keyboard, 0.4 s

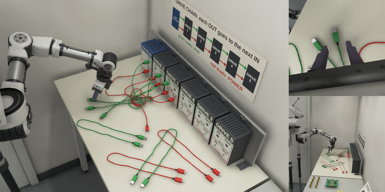R -221 1000 1100, -34 94 9, 25 0 97, 44. Base. Camera 1053, 1 68 74, 100 -1 0

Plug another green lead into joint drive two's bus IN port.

> a15 f18 w5 q1 x17
